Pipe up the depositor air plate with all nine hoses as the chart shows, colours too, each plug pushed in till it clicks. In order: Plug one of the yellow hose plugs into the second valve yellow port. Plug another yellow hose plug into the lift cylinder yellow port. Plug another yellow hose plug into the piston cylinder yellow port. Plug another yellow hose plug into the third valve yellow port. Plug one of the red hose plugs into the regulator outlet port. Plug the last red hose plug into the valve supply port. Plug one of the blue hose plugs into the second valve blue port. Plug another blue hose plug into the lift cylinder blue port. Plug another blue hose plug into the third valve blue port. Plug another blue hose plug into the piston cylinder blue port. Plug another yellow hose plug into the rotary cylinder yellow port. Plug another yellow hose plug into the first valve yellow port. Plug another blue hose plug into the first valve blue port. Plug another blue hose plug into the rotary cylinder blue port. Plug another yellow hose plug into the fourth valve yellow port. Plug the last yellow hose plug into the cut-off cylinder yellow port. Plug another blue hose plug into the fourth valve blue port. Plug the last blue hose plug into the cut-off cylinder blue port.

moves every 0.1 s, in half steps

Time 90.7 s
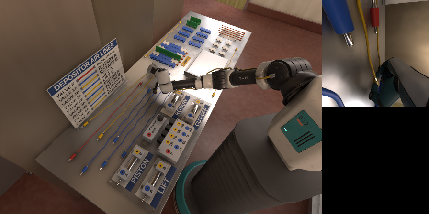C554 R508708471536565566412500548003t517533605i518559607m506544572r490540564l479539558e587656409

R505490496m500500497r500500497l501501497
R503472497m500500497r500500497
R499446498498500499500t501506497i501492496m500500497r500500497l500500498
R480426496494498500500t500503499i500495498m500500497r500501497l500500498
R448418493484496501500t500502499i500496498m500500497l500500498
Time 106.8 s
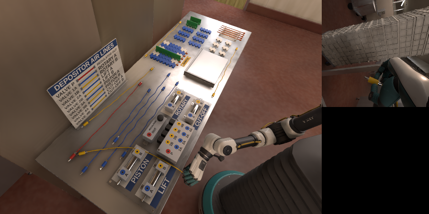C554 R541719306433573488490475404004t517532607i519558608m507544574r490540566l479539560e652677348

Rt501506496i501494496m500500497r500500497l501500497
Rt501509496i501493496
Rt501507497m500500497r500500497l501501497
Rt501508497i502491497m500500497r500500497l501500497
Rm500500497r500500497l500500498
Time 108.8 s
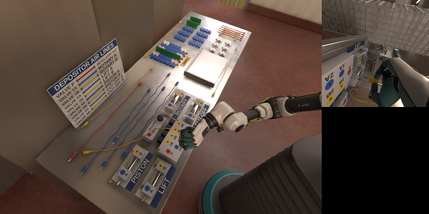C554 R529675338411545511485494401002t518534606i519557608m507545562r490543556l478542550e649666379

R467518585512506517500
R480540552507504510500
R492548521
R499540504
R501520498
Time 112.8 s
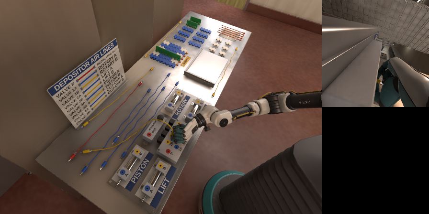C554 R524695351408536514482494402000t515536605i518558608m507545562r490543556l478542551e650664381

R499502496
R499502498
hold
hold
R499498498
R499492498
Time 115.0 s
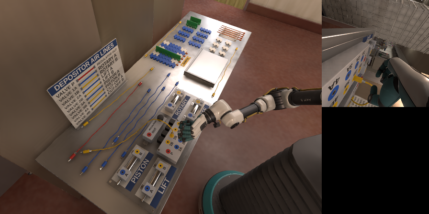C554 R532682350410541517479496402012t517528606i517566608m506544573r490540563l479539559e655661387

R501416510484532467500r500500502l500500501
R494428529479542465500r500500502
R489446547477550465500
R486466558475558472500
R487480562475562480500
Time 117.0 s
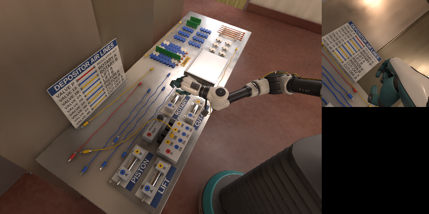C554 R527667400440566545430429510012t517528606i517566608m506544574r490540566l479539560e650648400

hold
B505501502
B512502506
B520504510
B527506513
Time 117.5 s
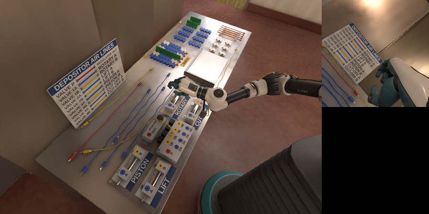C554 R523667396439566544430429509012t517528606i517566608m506544574r490540566l479539560e644648397

B534507516
B540508519
B545510522
B550511524
R499498496 B552511525
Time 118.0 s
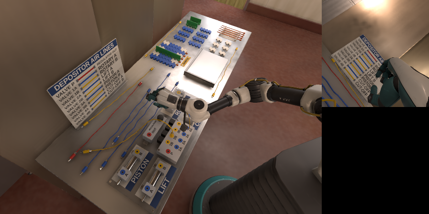C554 R500667378437566541429429505012t517528606i517566608m506544574r490540566l479539560e618648385

B554511526
B555512527
B554512527
B553512526
B549511524
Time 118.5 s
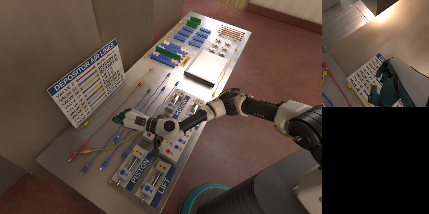C554 R464667344433566534429429498012t517528606i517566608m506544574r490540566l479539560e585648366

B546510522
B541508520
B535507517
B529506514
B522505510
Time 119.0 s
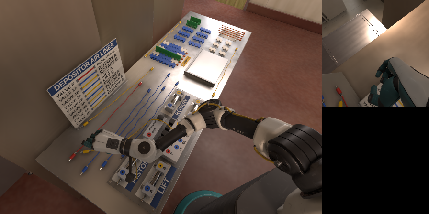C554 R443668320431566530429430493012t517528606i517566608m506544574r490540566l479539560e562647350

B514503507
hold
hold
hold
R496518514482518499500 B500500500
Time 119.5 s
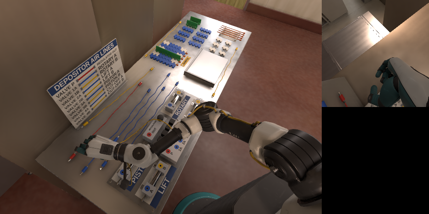C554 R440667316431566529430429492012t517528606i517566608m506544574r490540566l479539560e558647347

R487540524464536495500
R483552531450548492500
R483546529448550492500
R487540528448552492500
R491536528448552494500
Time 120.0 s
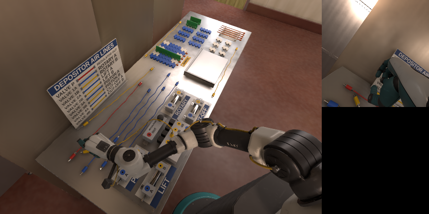C554 R437677322442578525431437536012t517528606i517566608m506544574r490540566l479539560e555658333

R491534528448552494500
R491534528448550492500
R491536526448550492500
R491540528448552492500
R491546526448552492500
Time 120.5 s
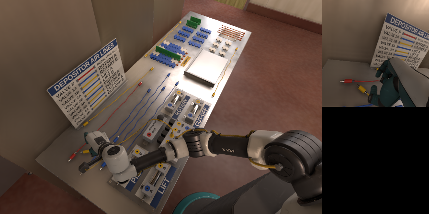C554 R435688329456589507457472585012t517528606i517566608m506544574r490540566l479539560e546659324

R493552524450550492500
R497558518462538493500
R500560510474526497500
R502542504488512498500
hold
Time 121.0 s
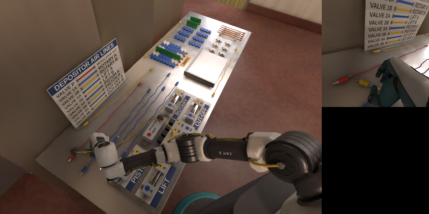C554 R434702332460591493482500598012t517528606i517566608m506544574r490540566l479539560e539658318

hold
R502496498500500500500
R502496498
R488506496
R466522493500496500500
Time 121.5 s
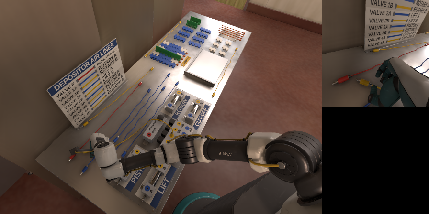C554 R432703332460591492482500598012t517528606i517566608m506544574r490540566l479539560e538658317

R460536489502494500500
R476540491
R494534494502498500500
hold
hold
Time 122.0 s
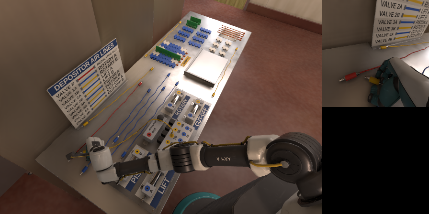C554 R427710331460591492480500598011t518529606i517566607m506544574r490540566l479539560e533657308

hold
Rt500499501
Rt500504501i501496501
hold
Ri500495500
Rt499502500i500495500
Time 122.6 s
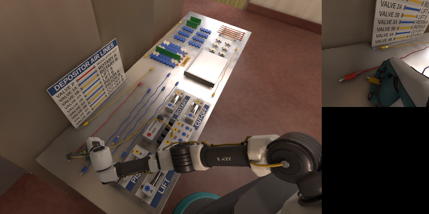C554 R427710331460591492480500598006t518532606i518562608m506544574r490540566l479539560e533657308

Rt499502500i500495500
Rt499502500i500495500
Rt500500499i500499499
Rt500503498i501496498m500500498r500501498l500500498
Rt500507496i501493496m500500497r500500497
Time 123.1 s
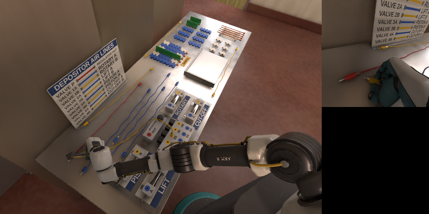C554 R427710331460591492480500598003t518533605i519558607m506544573r490541565l479539559e533657308

Rt500507497m500500497l501500497
Rt500508497i501492497m500500497r500500497
R506494500m500500497r500500497l501501497
R506482500m500500497r500500497
R504460500500498498500t501508497i502492496m500500497r500500497l500500498
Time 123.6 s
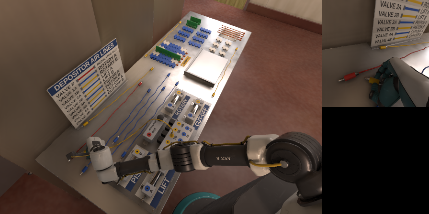C554 R428709331460592492480500598002t518534606i518558608m506544568r491540560l479540555e533657309

R504432498504496498500t501505498i501494497m500500497r500500497l500500498
R518408493514486490500t501502499i501496498m500500497l500500498
R536392491525476481500r499501498l500501498
R554384486537466473500t500504498m500501498
R569388482543460469500t500505497i501494497
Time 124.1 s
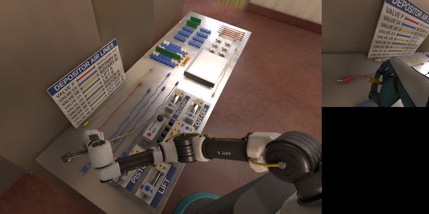C554 R435687329473596503463486592002t518534606i519558608m506545564r490541557l479541552e536656317

R585398477549458462500t500506497i501493497r500502499l500501499
R595412475551458460500t501507497i501493496
R603426475553460458500i501492496
R607438473553460458500t501508496
R611452470553466458500t501509496i502491495
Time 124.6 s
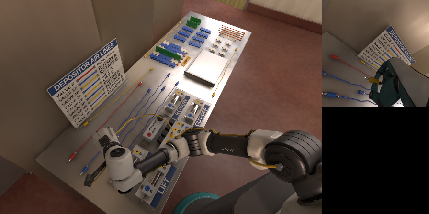C554 R458669325496593538429471564002t518534606i518557608m506545563r490543556l478542551e544658325

R611462470551470458500
R613472472549476458500
R615480472549478456500
R619490472547484456500
R625500472545488459500
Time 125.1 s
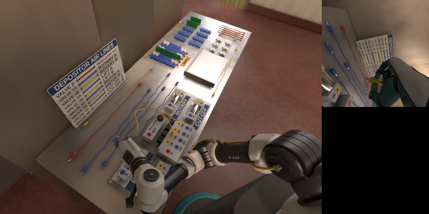C554 R486663320513570570411478539002t518534606i519557608m506545563r490543556l478542551e557668317

R629510472541494459500
R627520472537498461500
R613542476531500463500
R591566481527502469500
R558582488519504475500
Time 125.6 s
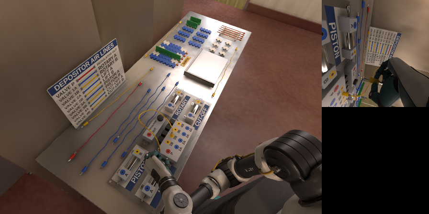C554 R512672316528543586406494534002t518534606i519557608m506545563r490543556l478542551e583677302

R528584493513504484500
R506570496506502492500
R500554498t501508496i501492496m500500499
R500530498t501507497i501493497
Rt501504499i500496499
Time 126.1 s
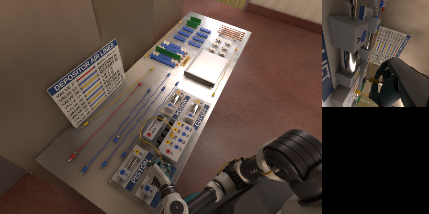C554 R514685315531538587406498535002t518534606i519558608m506545562r490543556l478542551e590677300

Ri500496498
Rm500500501
hold
hold
hold
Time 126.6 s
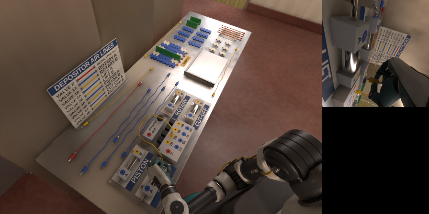C554 R514685315531538587406498535003t518534607i518558608m506545563r490543556l478542551e590677300

R498496496
hold
hold
R500498498
hold
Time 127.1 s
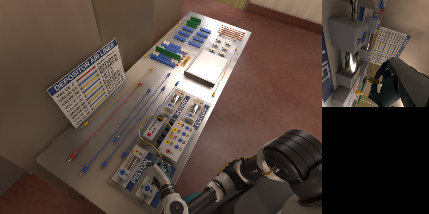C554 R514685315531538587406498535003t518534607i518558608m506545563r490543556l478542551e590677300

hold
hold
R502506500
R502512500502500502500
R502518500
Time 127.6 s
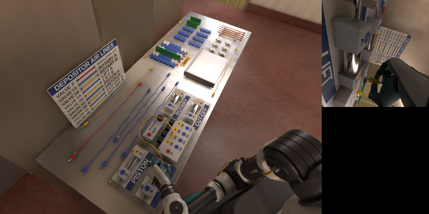C554 R514687315531538587406497535003t518534607i518558608m506545563r490543556l478542551e590677300

R500516498
R500514498
R500512498
R502510498
R500508498
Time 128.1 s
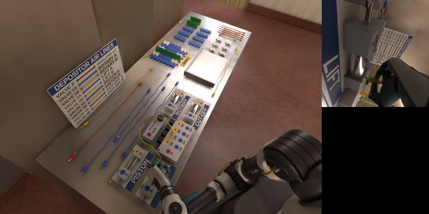C554 R514691315531538587406497535003t518534607i518558608m506545563r490543556l478542551e591677300

R500504498
hold
Rt501505498i501495498
Rt501506497i501494497
Rt501507497i501493497
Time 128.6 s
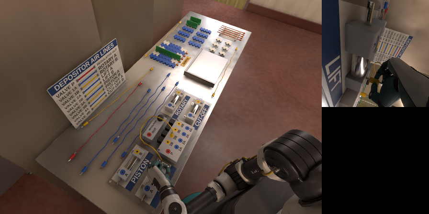C554 R514691315531538587406497535003t518534606i518558608m506545563r490543556l478542551e591677300

R502502498t501513493i502488493m500500501r500500501l500500501
R502510498t502520489i504482488
R504516498500500504500t503524485i505478484
R510518498502500506500t504523485m500500499r500500499
R510514500502500508500l500500499
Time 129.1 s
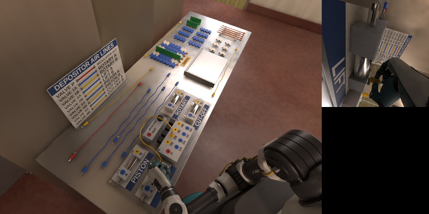C554 R514693315530538587406493535000t517536605i518558608m506545563r490542557l478542552e592677300

R508512504502500506500i505477484r500501499
R504512506502500502500
R498512502502500500500
R498512498
R500514492
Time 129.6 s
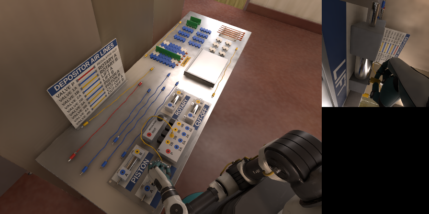C554 R514694316528538588407490535000t516536605i518558608m506545563r490543556l478542551e593677300

R506512492
R510512496
R510510500
R506512502
R504514502
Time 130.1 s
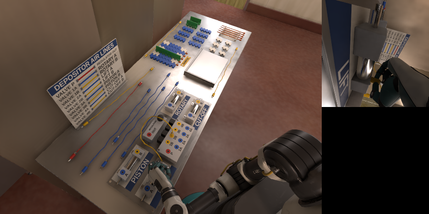C554 R514695315528538588407490535000t516536605i518558608m506545563r490543556l478542551e594677299

R504516500
R502514498500500494500
R500506498498500490500
R498502500498500488500
hold
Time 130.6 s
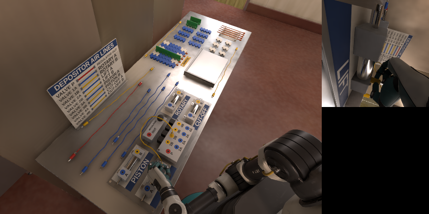C554 R514695315530538587406494535000t516536605i518558608m506545563r490543556l478542551e592677300

hold
R502502498500498498500
hold
hold
R500498498
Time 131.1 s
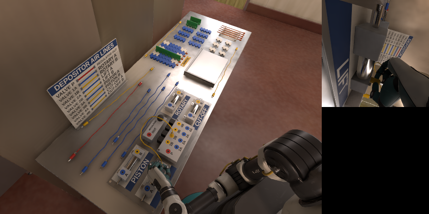C554 R514694315530539587406495534000t516536606i519558608m506545563r490543556l478542551e593677300

R500494498
hold
hold
Rt502519487i504480487m500501499r499500499
R502496498500502500500t502515490i503484490m500501498r499501498l500501499
Rt501511493i502488493
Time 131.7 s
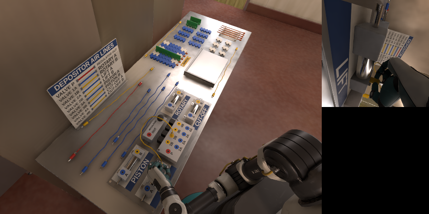C554 R514694315530538587406496534001t517536606i519557608m506546562r490543555l478542551e593677300

Rt502513493i503486492
Rt502516491i503484490m500500501r500500501
R502496498t502518489i504482488l501499501
Rt501510495i502490495
R500500498t500499500i499500500m500500499r500500499l500501500
Rt500498500i499502500l500501499
Rt500495502i499504500
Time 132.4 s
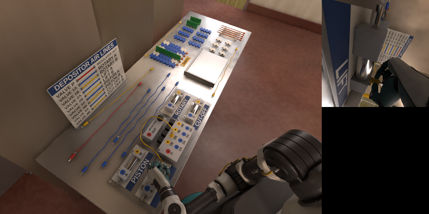C554 R514694315531538587406496535003t517534606i518558608m506546562r490544555l477543550e592677299

Rt500493500i499507499m500499503r500499502l501498502
Ri499507499m500499505r500498506l501497503
R498492490t501498499i500504499m500497508r500498504l501498506
R493484476i500501500m500498508r500498506l501498505
R489460462m500500506r500500504l500500502
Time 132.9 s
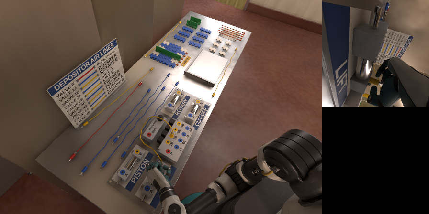C554 R514694314531538587406496535012t517527606i518566607m506543570r490541560l478540555e592677298

R487432458t500501500m500501504r500500504l500500502
R485404464i500499500r500500502
R485384476m500500502r500500502
R468390497r500500502l501500502
R435420522
